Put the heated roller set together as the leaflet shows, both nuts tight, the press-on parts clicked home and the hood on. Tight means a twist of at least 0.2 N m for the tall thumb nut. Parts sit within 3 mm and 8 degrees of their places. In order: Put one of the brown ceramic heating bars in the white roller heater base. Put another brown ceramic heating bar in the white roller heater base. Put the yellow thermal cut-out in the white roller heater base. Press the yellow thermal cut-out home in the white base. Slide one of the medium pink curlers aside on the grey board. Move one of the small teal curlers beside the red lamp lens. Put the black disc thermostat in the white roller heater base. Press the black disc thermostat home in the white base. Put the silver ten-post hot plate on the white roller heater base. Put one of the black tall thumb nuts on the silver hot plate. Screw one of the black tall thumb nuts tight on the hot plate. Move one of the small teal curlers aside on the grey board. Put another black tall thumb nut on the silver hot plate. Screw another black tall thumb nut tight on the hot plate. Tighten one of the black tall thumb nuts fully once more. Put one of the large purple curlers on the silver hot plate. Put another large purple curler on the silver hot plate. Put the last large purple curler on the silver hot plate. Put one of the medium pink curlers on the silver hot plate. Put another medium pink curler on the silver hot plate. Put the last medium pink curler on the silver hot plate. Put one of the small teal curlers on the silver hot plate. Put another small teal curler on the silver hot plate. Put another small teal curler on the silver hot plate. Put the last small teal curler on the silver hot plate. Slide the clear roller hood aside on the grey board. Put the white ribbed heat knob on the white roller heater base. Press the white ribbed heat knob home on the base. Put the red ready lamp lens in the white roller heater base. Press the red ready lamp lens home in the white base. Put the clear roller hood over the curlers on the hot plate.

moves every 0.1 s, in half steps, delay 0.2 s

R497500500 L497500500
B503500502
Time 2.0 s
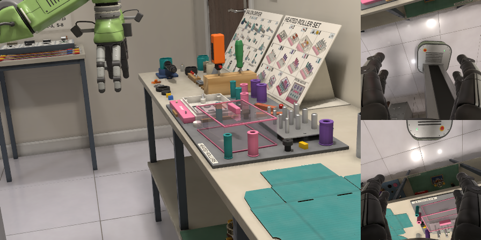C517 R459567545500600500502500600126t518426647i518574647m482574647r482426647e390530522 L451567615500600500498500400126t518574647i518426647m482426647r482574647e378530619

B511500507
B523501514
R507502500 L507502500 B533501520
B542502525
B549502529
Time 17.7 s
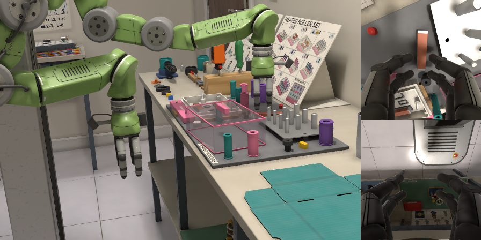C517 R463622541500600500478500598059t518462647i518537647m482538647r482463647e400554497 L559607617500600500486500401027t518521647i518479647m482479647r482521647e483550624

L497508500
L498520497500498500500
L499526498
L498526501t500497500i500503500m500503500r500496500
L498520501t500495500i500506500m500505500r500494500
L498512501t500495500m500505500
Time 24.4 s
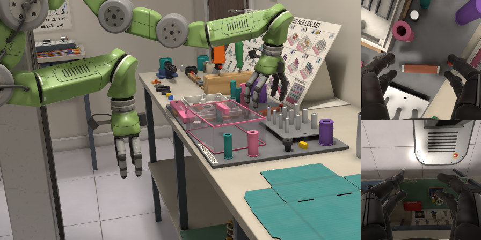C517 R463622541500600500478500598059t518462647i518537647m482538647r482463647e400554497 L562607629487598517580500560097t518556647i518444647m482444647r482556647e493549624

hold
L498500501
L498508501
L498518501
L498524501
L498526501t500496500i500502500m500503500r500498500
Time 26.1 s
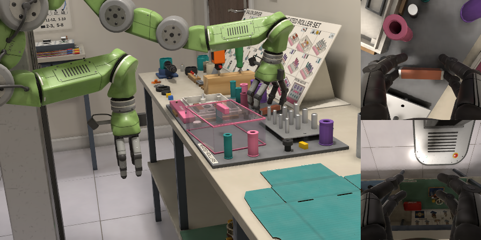C517 R463622541500600500478500598059t518462647i518537647m482538647r482463647e400554497 L562611629487598517580500560050t518537646i518471645m482451647r482551647e493550624

L450430523500458500500
Re500502500 L433452531500444500500r500497500e459478522
Re500504500 L427472535500436503500m500503500e449474525
L424486535500436503500
L425500537500436503500m500504500r500496500
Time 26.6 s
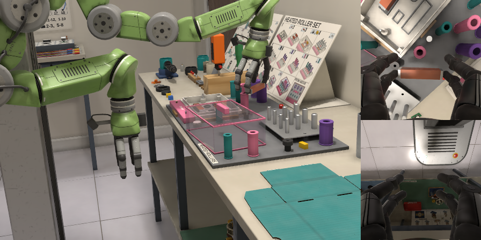C517 R463622541500600500478500598059t518462647i518537647m482538647r482463647e399554497 L548594635484598510549499587084t518550647i518450647m482448646r482551647e483546629

L425508537500436503500
L424522535500436503500m500504500
L427538533500440503500m500505500r500496500
L444554525500454503500
L464562516500470503500r500495500
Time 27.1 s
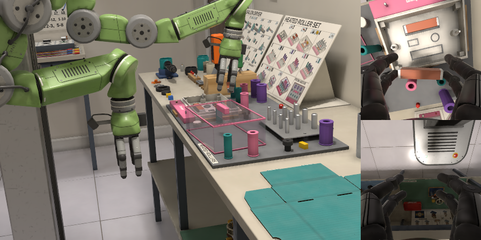C517 R463622541500600500478500598059t518462647i518537647m482538647r482463647e399555498 L530597643481598500497500600084t518550647i518450647m482448646r482551646e469549633

L483552507500484503500m500505501
L495536504
L498518501m500506501
Lr500494500
hold
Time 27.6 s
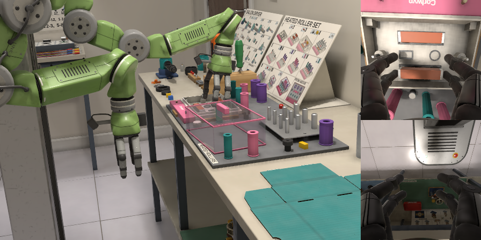C517 R463622541500600500478500598059t518462647i518537647m482538647r482463647e400555497 L524610646480598495477500597084t518550647i518450647m482449647r482551646e462560635

Lm500507500
hold
hold
L503502500500498500500m500507500r500493501
L503504500
L501506502500498500500m500508500
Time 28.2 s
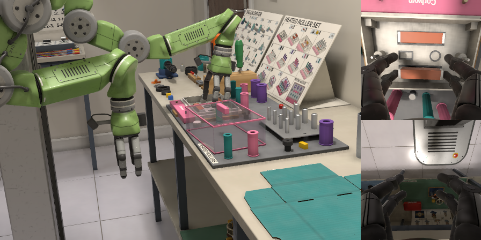C517 R463622541500600500478500598059t518462647i518537647m482538647r482463647e400555497 L524610646480598495477500597084t518550647i518450647m482449647r482551646e462561635

L500504500r500492500e500498500
Re500498500 L499502498e497492500
Le497496500
L498500501
Re500502500 L497500502r500491500e497494500
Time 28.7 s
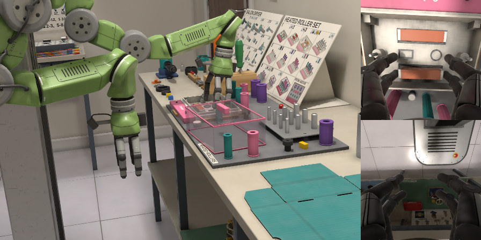C517 R463622541500600500478500598059t518462647i518537647m482538647r482463647e400554497 L524612646480598495476500597084t518550647i518450647m482449647r482551647e462560635

Le494492499
L494500499m500508500r500491500
L493500497
Re500502500 L493500497m500509500r500491500e494492499
Re500504500 Le494490499
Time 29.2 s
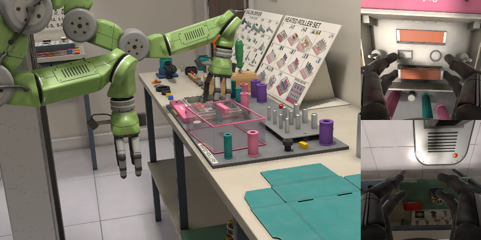C517 R463622541500600500478500598059t518462647i518537647m482538647r482463647e399555497 L524612646480598495476500597084t518550647i518450647m482449647r482551646e461559635

hold
L499502498r500490501
Re500502500 L500504500m500509500e501494502
hold
Lm500509500
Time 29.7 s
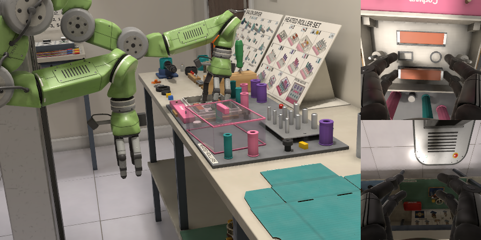C517 R463622541500600500478500598059t518462647i518537647m482538647r482463647e399555497 L524612646480598495476500597084t518550647i518450647m482449646r482551646e461557635

Lr500489501
Lm500510500
Lt500503500i500496500m500506501r500492501
Lt500506500i500494500m500503501r500496501
Lm500502501r500497501
Lm500501501r500497501
Lr500498501
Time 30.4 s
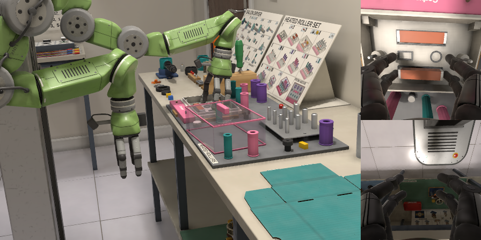C517 R463622541500600500478500598059t518462647i518537647m482538647r482463647e399555497 L524612646480598495476500597090t518553647i518447647m482449647r482551647e461557635

Lm500501500r500499500
Lm500500499
Lm500499500r500500499
Lm500498500r500501500
Lm500498500
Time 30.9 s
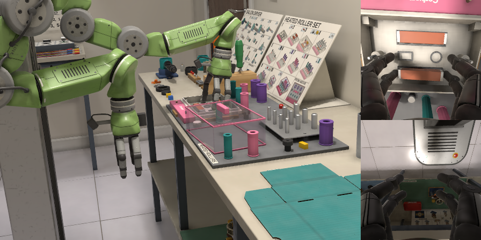C517 R463622541500600500478500598059t518462647i518537647m482538647r482463647e399555497 L523612646480598495476500597095t518556647i518445647m482448647r482552647e461557635

Lm500498500r500502500
Lr500503500
hold
hold
hold
L500498500
hold
L500500500
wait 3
L500500497
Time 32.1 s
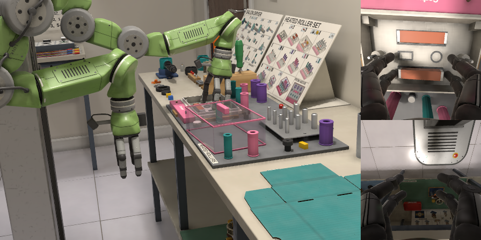C517 R463622541500600500478500598059t518462647i518537647m482538647r482463647e399555497 L524612646480598495476500597095t518556647i518445647m482445647r482556647e461557635

L501500494
L501498494
L499498496
hold
L499500498
hold
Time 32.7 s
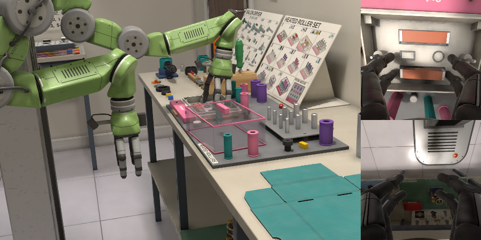C517 R463622541500600500478500598059t518462647i518537647m482538647r482463647e399555497 L524612645480598495476500597095t518556647i518445647m482445647r482556647e461557634

hold
L498500504r500499500
hold
L498498504
hold
hold
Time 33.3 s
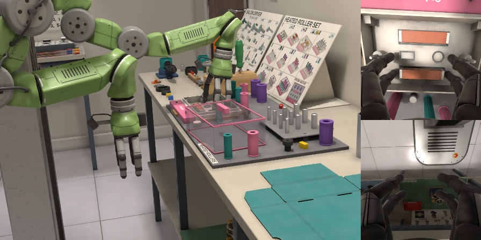C517 R463622541500600500478500598059t518462647i518537647m482538647r482463647e399555497 L524612645480598495476500597095t518556647i518445647m482445647r482556647e461557635

hold
L500482500
Re500502500 L502462496t500497500i500502500m500501500r500498500e502470499
Re500504500 L509440479500498497500t500492500i500508500m500507500r500492500e503450493
Re497492502 L518426460503498493500t500488500i500511500m500511500r500489500e503446488
Re498498501 L532434438503496488500i500511500m500511500r500489500e506460481
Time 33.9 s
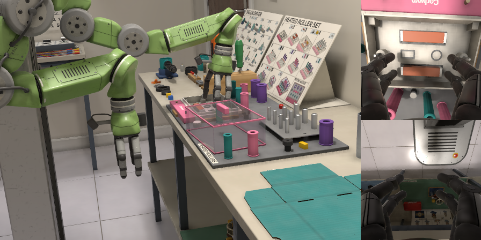C517 R463622541500600500478500598059t518462647i518537647m482538647r482463647e399556497 L524608645480598495476500597094t518555647i518445647m482445647r482556647e461554635

L539452420504496485500t500494500i500511500m500511500r500489500e511478475
L545466411504496485500t500496500i500512500m500511500r500488500e515494469
Re497492502 L548478406503494483500t500496500i500512500m500512500r500488500e521508468
Re498494501 L548486406503494480500t500494500i500512500m500512500r500488500e522514465
L548486406505494479500t500490500i500511500m500512500r500488500
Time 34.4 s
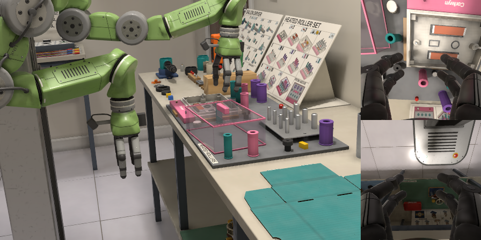C517 R463622541500600500478500598059t518462647i518537647m482538647r482463647e399556497 L535593625493600499472499596063t518542647i518463647m482462647r482538647e465546627

L545488406505494479500t500488500i500506500m500506500r500494500
L547488405505494479500t500488500i500505500m500505500r500495500
L548488406505494479500t500495499i500509498m500509498r500492498
L548488406506494478500t500487495i500522492m500523492r500477492
L548488406506494478500t500496499i500504499m500504499r500496499
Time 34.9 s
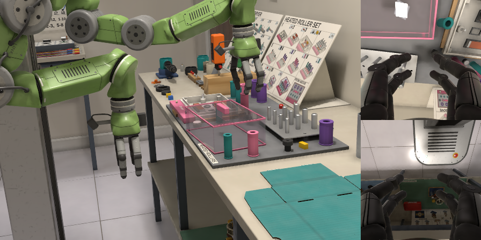C517 R463622541500600500478500598059t518462647i518537647m482538647r482463647e400555497 L548590601508600504467499594037t518528647i518475647m482474647r482526647e471548617

L548488406505494479500t500500501i500493502m500493502r500506502
L547488407505494479500r500512504
L548488409505494479500
L547488407506496481500
L546486410507496483500
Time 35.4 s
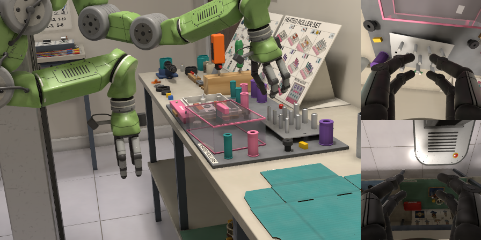C517 R463622541500600500478500598059t518462647i518537647m482538647r482463647e400555497 L562587575525596512461499592028t518523646i518479646m482479646r482521646e480545602

L542488421504496485500
L535490433502498486500
L524492455
L516494474501500494500
L506498488
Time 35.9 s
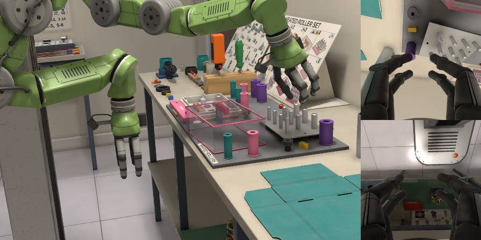C517 R463622541500600500478500598059t518462647i518537647m482538647r482463647e400555497 L575584551538591519457499590031t518524646i518477646m482477647r482523647e489530584

hold
hold
hold
hold
hold
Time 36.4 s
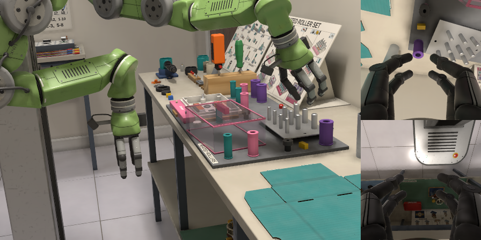C517 R463622541500600500478500598059t518462647i518537647m482538647r482463647e400555497 L577583548539590519457500590031t518524646i518477646m482477647r482523647e490528582

L498498504
hold
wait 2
R498504501 L498502501
R498514501e496512505 L498514501e500508500
R497530502e497526502 L497530502e500524500
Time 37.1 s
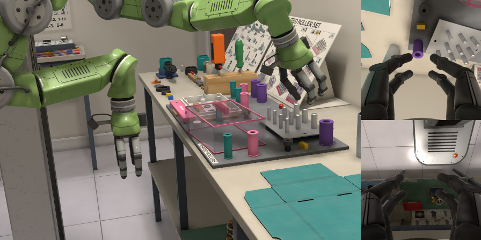C517 R463622541500600500478500598059t518462647i518537647m482538647r482463647e400555497 L577583549539590519457500590031t518524646i518477646m482477647r482523647e490528583

R497544502e498534501 L497542502e498536501
R500542503e500536503 L498540501e500536500
R500532503e498534504 L498532501e500534500
R498530501e497532502 L498528501e500532500
R497532502e497532502 L497532502e500532500
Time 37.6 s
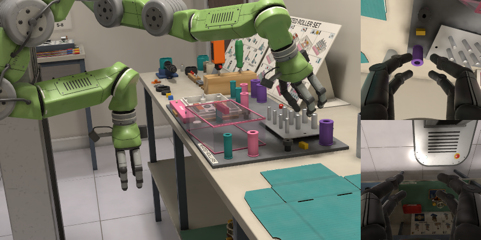C517 R463632541500600500478500598059t518462647i518537647m482538647r482463647e400564498 L577593549539590519457499590031t518524646i518477646m482477647r482523647e490537583

R497530502e498532501 L497530502e500532500
R498530501e498532501 L498528501e500532500
R498532501e497534502 L498530501e500532500
R498532501e497534502 L498530501e500532500
R498522501e497532502 L498522501e500530500
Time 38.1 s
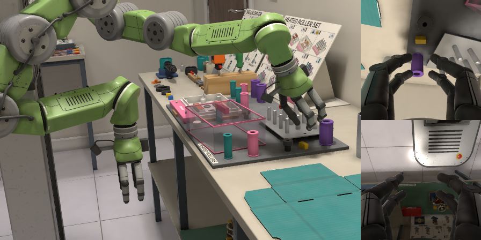C517 R463641541500600500478500598059t518462647i518537647m482538647r482463647e400573497 L577602549539590519457500590031t518524646i518477646m482477647r482523647e490546583

Re497520500
L497498502
hold
hold
hold
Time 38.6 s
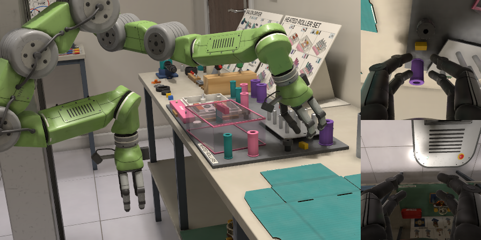C517 R463644541500600500478500598059t518462647i518537647m482538647r482463647e399577497 L577606549539590519457500590031t518524646i518477646m482477647r482523647e490550583

L499510498
L499520498499502498500
L497524500
L497526500t500498500i500502500m500503500r500497500
L497520500t500495500i500505500m500505500r500495500
